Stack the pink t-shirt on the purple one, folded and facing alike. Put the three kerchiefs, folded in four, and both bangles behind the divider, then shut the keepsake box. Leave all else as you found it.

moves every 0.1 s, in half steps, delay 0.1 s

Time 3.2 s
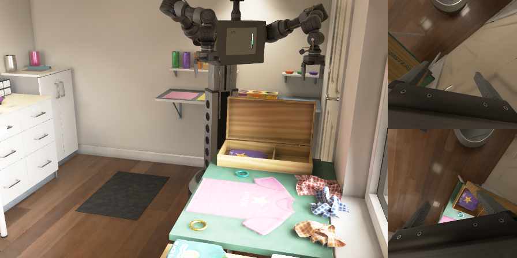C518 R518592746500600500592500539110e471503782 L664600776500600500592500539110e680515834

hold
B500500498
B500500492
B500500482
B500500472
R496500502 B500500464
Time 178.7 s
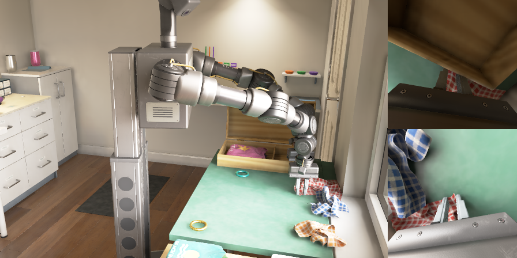C518 R611687607502600503401501512016e569586571 L619687648500600500600500501018e577586679

R498506500500500502497 L500504500500500500497
hold
R498506500500500502497 L500504502500500502497
hold
R496506500502500502497 L500504500502500500497
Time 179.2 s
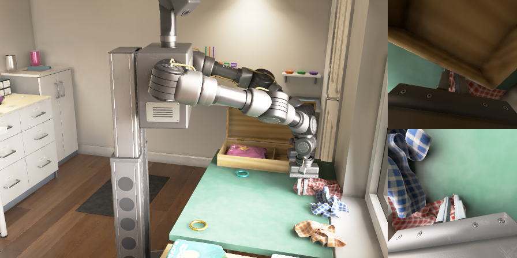C518 R611687606502600503401501512011e568586571 L619687648500600499600500501013e577586679

hold
R498506500500500502497 L500504500500500500497
hold
L498504500500500502497
hold
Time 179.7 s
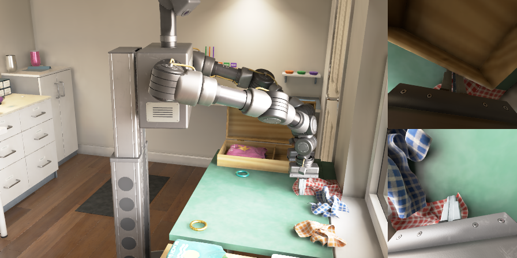C518 R611687606501600503401501512000e568586571 L619687648500600500600500501002e577586679

hold
hold
hold
L500504500500500500507
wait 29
R498502500500500498530
R498496502
R498488502499500494500
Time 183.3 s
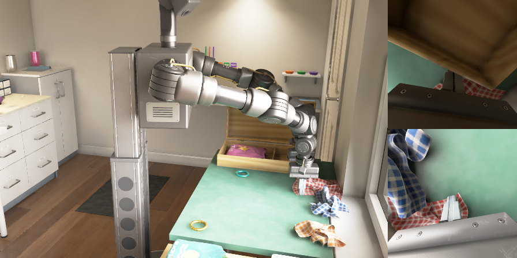C518 R611687606502600503401501512003e569586571 L619687648500600500600500501002e577586678

R496482502499500494500
R492480503498500496500e508474481
R489482505500500498500
R489486505
R491490505
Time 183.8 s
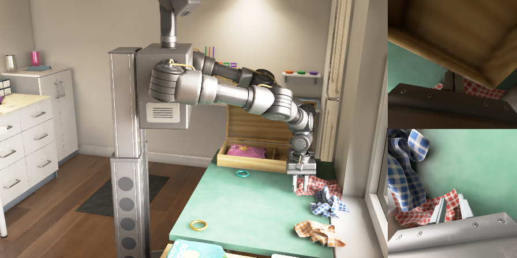C518 R609683607506600502401505512030e571581566 L619687648500600500600500501002e577586679

hold
hold
hold
R502502498498496500497
R504504496498488500500
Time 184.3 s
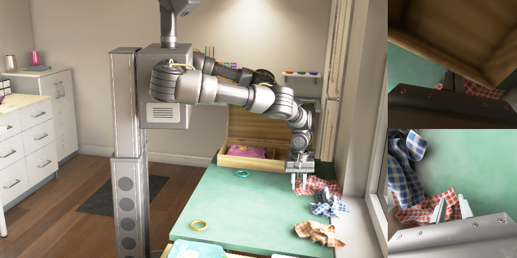C518 R608682608506600503401505512030e571581565 L619687648500600500600500501002e577586679

R508508497498480502500
R511510495498474502497
R509514495498476502500
R506516497498482502500
R502520498
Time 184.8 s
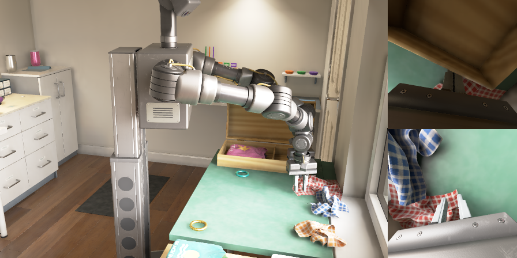C518 R610684607504600501400504494024e570581568 L619687648500600500600500501002e577586679

R502520498
R500516500
R500512500
R500510500
hold
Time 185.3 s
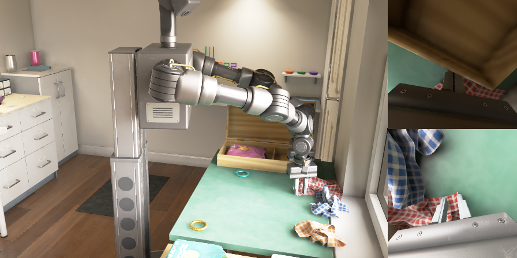C518 R610687606504600501400504492024e569584571 L619687648500600500600500501002e577586679

hold
R500510500500500500497
hold
hold
R500510500500500498497
hold
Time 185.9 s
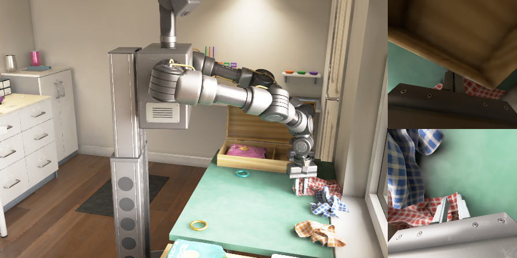C518 R610687607504600501400504492020e569584571 L619687648500600500600500501002e577586679

R500510500500500500497
hold
R502510500500500500497
hold
R500510500502500500497
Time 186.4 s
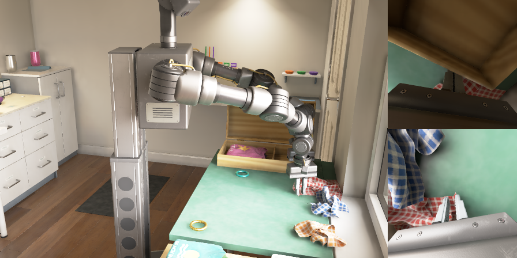C518 R610687607504600501400504491015e569584571 L619687648500600500600500501002e577586679

hold
R500510500500500500497
hold
R498510500500500500497
hold
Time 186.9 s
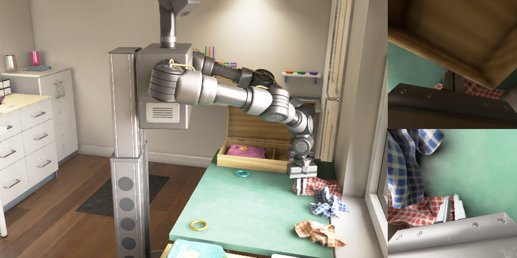C518 R610687607504600501400504491007e569584571 L619687648500600500600500501002e577586679

R498510500500500500497
hold
hold
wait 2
R498508500 L498504500500502500505
R498506500 L498500500
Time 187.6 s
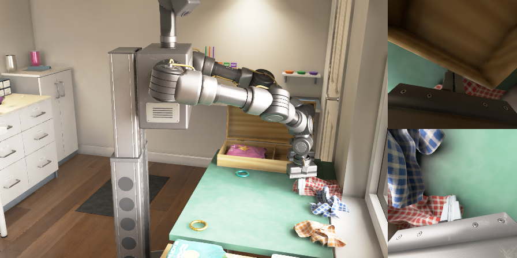C518 R610687607505600501400505491000e569584570 L619687648500600500600500501002e577586679

R496498498 L498494500
R496490498 L498488500
R496482498 L498480500
R496474498 L496474500e507474511
R494470497 L494470497
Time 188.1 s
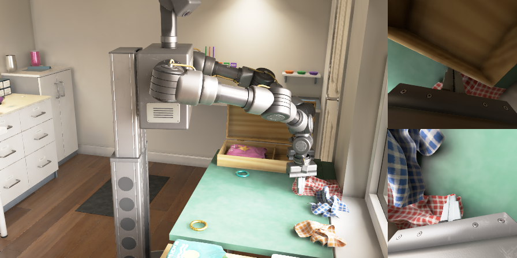C518 R609685606504600501400504491000e570581568 L619685648500600500600500500002e578583681

R492470497500504502500 L492472497500502500500
R489474495500508502500 L488474497500504502500
R485472492500512502500 L484474500500508502500
R477472491500514504500 L478472499500510500500
R475474491499516506500 L476472497500512500500
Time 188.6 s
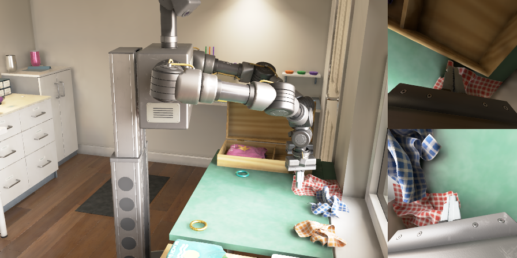C518 R607678605504600501400504496000e572577564 L616678648500600500600500497002e579578684

R479476491498516504500 L478476497500512500500
R483482492500514504500 L484482498500510500500
R489488495500508502500 L490488499
R492494497500504502500 L494494501500502500500
hold
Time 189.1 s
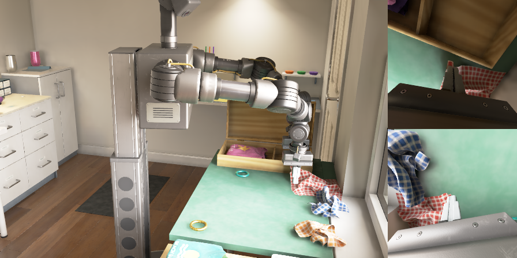C518 R602673603501600500400501508000e573574559 L612673647500600500599500489002e579573689

hold
hold
hold
R502504500500498500540
R506506501500496500540
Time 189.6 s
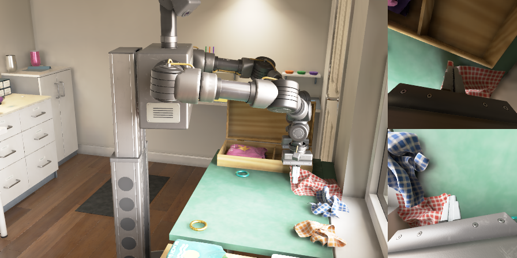C518 R602673603500600500400500509000e573574559 L612673647500600500599500489002e579573690

R514512502500494500540
R518514502500492500540
R520518502500492500540
R520518502500492500528
R516514504500492500500
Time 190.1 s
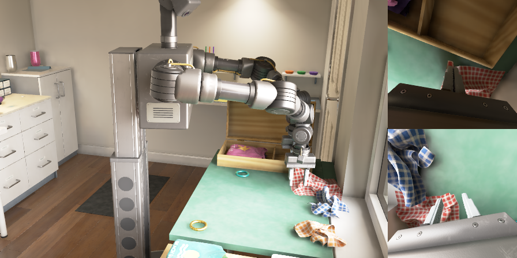C518 R606676604500600500400500503054e572576562 L612673647500600500599500489002e579573690

R512508501
hold
hold
hold
R500500500502496500495
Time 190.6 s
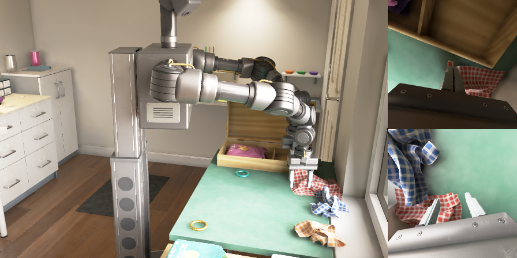C518 R608678604500600499400500500060e571578566 L612673647500600500599500489002e579573690

R500500502502490500500
R500502502500478500500 L498500504498502502500
R498502504500468498495e503486508 L497498506496502502500
R498500504500464498500 L497498508494502501500
R500500504500462500495 L497498506494502501500
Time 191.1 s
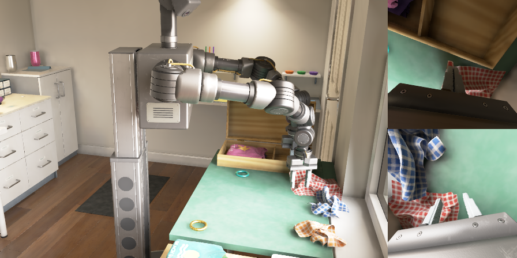C518 R608678605500600500402500480050e572575566 L611672648499600498599500488002e579573692

R499502506500462500500 L495498505496502502500
R499502506500460500497e498504504 L497498506496502502500
R500500504500460500500 L497498506496502502500
R500502504500462500500 L497498508494502501500
R499500506500462500500 L497498508
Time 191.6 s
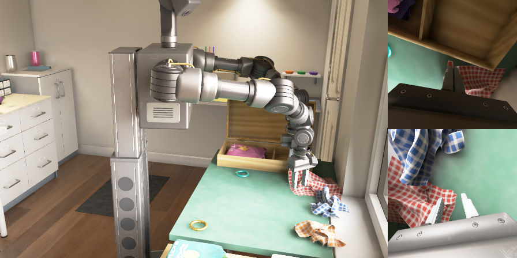C518 R608678606500600500413500450042e571575568 L611672649498600494599501486002e579573695

R497502506500460500500e498504502 L497498508496502502500
R500500504500460500500 L497498506496504502500
R500502502500462500500e498508500 L497498506494504501500
R500500504500462498500 L497498506
R497502506500462500500 L495498507496502502500
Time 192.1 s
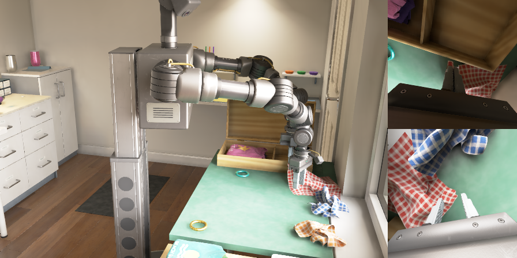C518 R607679607500600500438500422042e571576569 L610672651497599489599501483002e578573701

R499500506500460500500e498504504 L495498507496502502500
R499502506500460500500 L497498506496502502500
R499506508500462500500
R501508508500462500500e495512509 L500500500498500500500
R499508510500460500500e495516509
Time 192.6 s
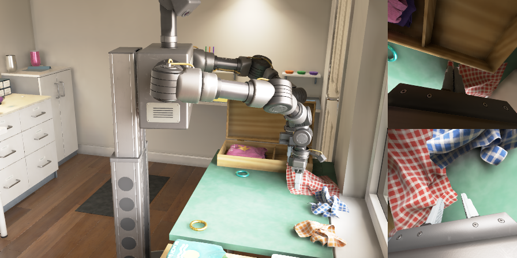C518 R607680609500600500468500405042e571577571 L609671652496599487598502482002e577573703

R499508510500460500500e495516509
R501510512500462498500e495512511
R501510510500464498500e497512512
R501510508500466500500e494512513
R499514508500472500500e494516513
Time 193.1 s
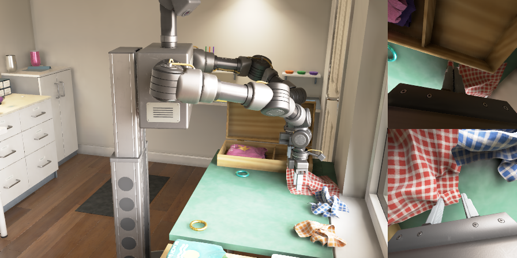C518 R607682611500600500501500400042e569581574 L609671653496599486598502482002e577573703

R499518506500482500500e493518511
R500520502
R500520500
R500520500
R500514500
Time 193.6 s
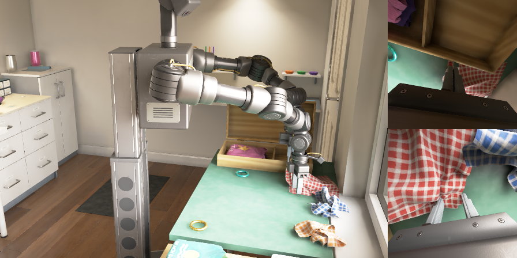C518 R607687612500600500509500400042e568584576 L609671653496599486598501482002e577573703

R500508500
hold
hold
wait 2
R500508500500500500497
hold
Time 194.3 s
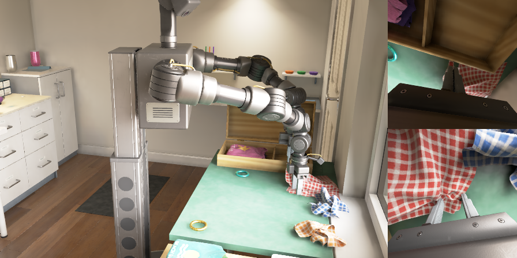C518 R607687612500600501509500400042e568585577 L609671653496599486598501482002e577573703

R498508500500500500497
hold
R498508498500500502497
hold
R498508498500500500497
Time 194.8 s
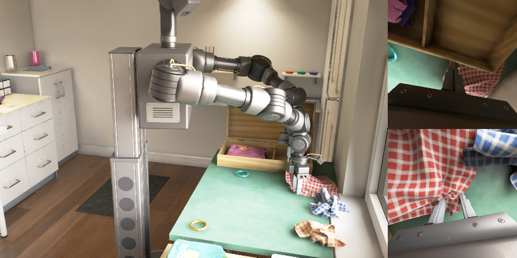C518 R608687612501600501509501400035e568585577 L609671653496599486598501482002e577573703

hold
R498508498500500502497
hold
R498508500498500500497
hold
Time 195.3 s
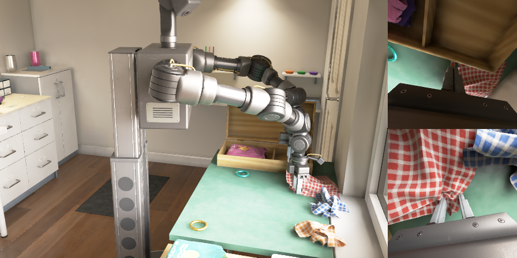C518 R608687612500600501509501400030e568585577 L609671652496599486598501482002e577573703

R498508498500500500497
hold
R498508496500500502497
hold
R498508498498502502497
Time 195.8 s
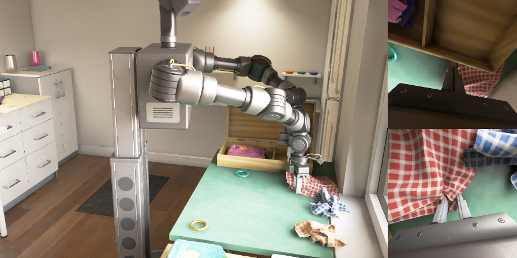C518 R608687612501600501510501400023e568585577 L609671653496599486598501482002e577573703

hold
R498508498500500500497
hold
R498508496500500500497
hold
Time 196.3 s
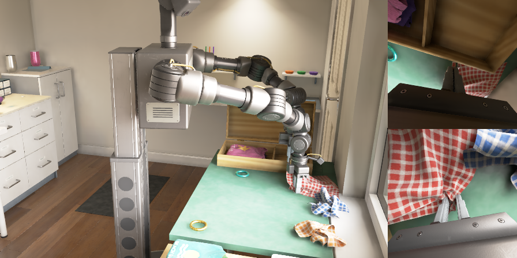C518 R607687612501600501509501400019e568585577 L609671653496599486598501482002e577573703

R500508498498500500497
hold
R498508498498500502497
hold
hold
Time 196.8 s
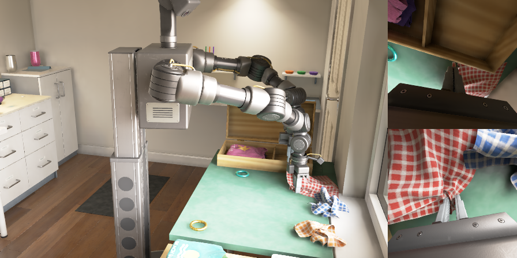C518 R608687612500600501510501400014e568585577 L609671652496599486598501482002e577573703

hold
R498506496500502500496
R496504498500502500505 L498500500
R490498497498502500505 L496498500500502500500
R484492498 L494498499
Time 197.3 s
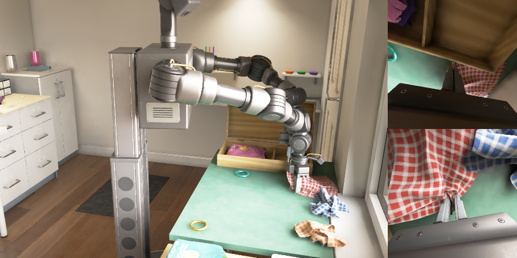C518 R608687612500600501509501400012e568585577 L609671652496599486598501482002e577573703

R482482498500502500505 L492496499500504500500
R480476498500504500505 L488496497
R478472497500504502505 L488494497500504498500
R476472499498504502505 L486494496500504498500
R476468497500504500505 L487492494500504500500
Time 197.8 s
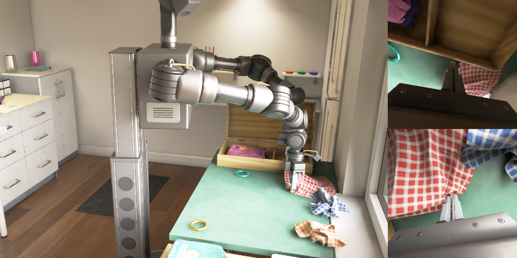C518 R603682612500600500507500400003e570580570 L607670652496599487598501479002e577572705

R475468493500504500500 L485488492500504500500
R475464487500506500500 L483480488
R472462483500506502500 L480474486502502498500
R472460481500506500500 L480470484504502500500
R472460479500506500500 L478468483504502500500
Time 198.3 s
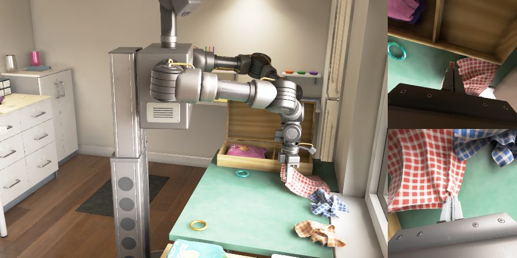C518 R597674610500600500502500400002e572574563 L603667650497599487597500477002e577570706

R470460478500506500500 L478468481502502500500
R470458478500506502500 L478468481502502498500e505474491
R470458478500506502500 L480470484e505476491
R472458479500506502500 L480470484502502500500e501474490
R470460478500506500500 L480468484502502500500e503480492
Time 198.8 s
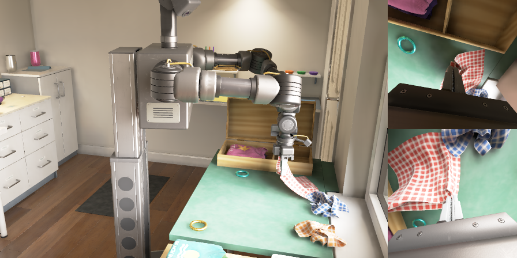C518 R589664604501600500497500400002e573567552 L598659645497599490597500476002e578564704

R472460479500506500500 L480468484
R473460477500506502500e497458473 L478468483502502500500
R477454477500508502500 L480464480502502500500
R477454475498508502500 L482460478504502498500
R479452473500508500500e493452473 L485456476504500498500
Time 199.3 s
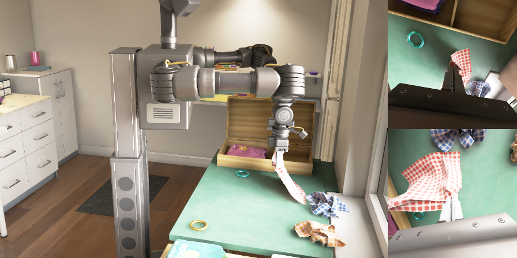C518 R583653599500600500491500400002e573558544 L593650641497600491597500474002e578559701

R483450470500508500500e491438473 L487452474504500498500e500450468
R485448470500508500500e489444471 L489450473504500498500e498442466
R483448470500508502500e488456468 L489450473504500498500e496446463
R483448470500508502500 L489450475504500500500e496456467
R486448468500508500500 L487450474504500500500e492448465
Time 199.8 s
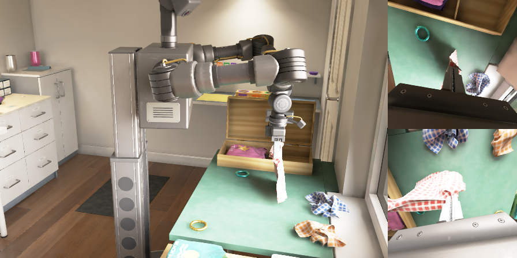C518 R578640592500600500484500401002e570546537 L589638634499600495597500474002e578547693

R486448468498508500500e481450472 L487450474504500498500e488442462
R485448470498508500500e477438477 L489450475504500498500e488446462
R483450470498508502500e477444477 L489450475504500498500
R485456474500508502500e477456473 L491456477504500500500
R490464479500506502500e483472476 L492464481504500500500
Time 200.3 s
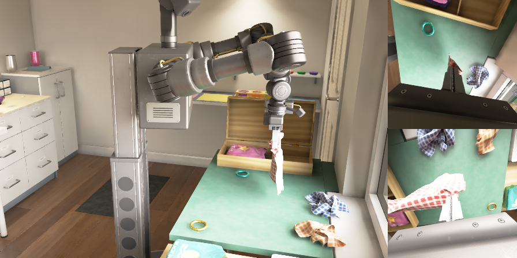C518 R574626583501600500476500403003e564531527 L586624627500600498597500474002e575533684

R494476485 L497476490
R497486492498502500500 L498488496502500498500e493480489
L500496500e495486493
hold
hold
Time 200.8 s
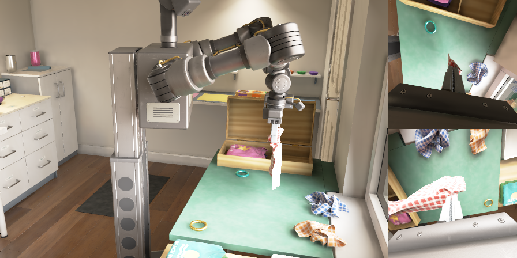C518 R573621581501600500473500404002e562528525 L585620624500600500597500474002e574529681

hold
hold
hold
hold
hold
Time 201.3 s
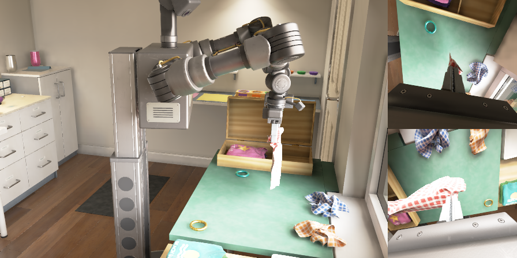C518 R573621581500600500474500404002e562528525 L585620624500600500597500474002e574529681

hold
hold
hold
hold
hold
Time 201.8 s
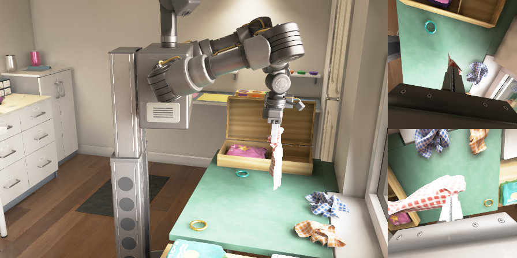C518 R573621581501600500474500404002e562528525 L585620624500600500597500474002e574529681

hold
hold
hold
R502502496 L504502500
R507502495 L508502499
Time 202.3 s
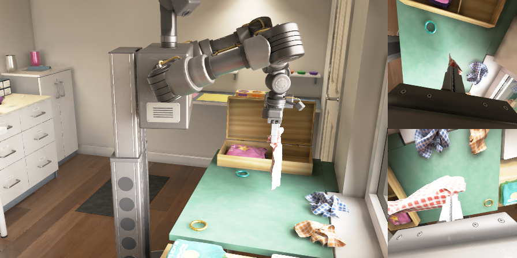C518 R573621581501600500474500404002e562528525 L585620624500600500597500474002e574529681

R520504488 L517506492
R530506481 L528508485
R543508475500498502500 L539510478
R552510472 L547512473
R554510470 L550514472
